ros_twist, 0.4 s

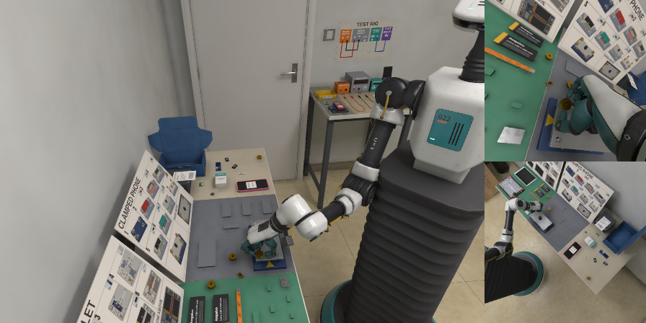R 517 -310 51, 0 0 -100, 61 -79 0, 18, tips 16 23 106, 17 71 107, 6 43 74, -9 40 64, -22 40 58. Base. Camera 991 143 839, -57 -62 -54, -71 70 -4

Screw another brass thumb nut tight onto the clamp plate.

twist: {linear: {x: 0.019, y: -0.040, z: 0.058}, angular: {x: 0.00, y: 0.00, z: 0.17}}
gripper: {position: 0.023}
thumb: {thumb_x: 0.000, thumb_y: -0.007, thumb_z: 0.000}
index: {index_x: -0.001, index_y: 0.008, index_z: 0.000}
middle: {middle_x: 0.000, middle_y: 0.000, middle_z: 0.000}
ring: {ring_x: 0.000, ring_y: 0.000, ring_z: 0.000}
little: {little_x: 0.002, little_y: -0.003, little_z: 0.002}
cmd_vel: {linear: {x: 0.000, y: 0.000}, angular: {z: 0.000}}
